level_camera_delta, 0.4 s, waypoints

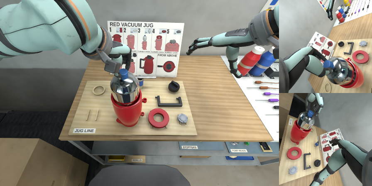R 201 236 279, 0 100 0, -71 0 71, 81, tips 13 -32 89, 18 110 89, 3 111 91. L -48 254 271, 0 100 2, -51 1 -86, 12, tips 13 -22 104, 12 -56 105, 6 -37 53. Base. Head 0 48. Camera 1418, 0 79 61, 100 0 0

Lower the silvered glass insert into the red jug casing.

R500500500t500500500m500501499 L500578499500500500488t503474490i505525490m500500500 B500500500
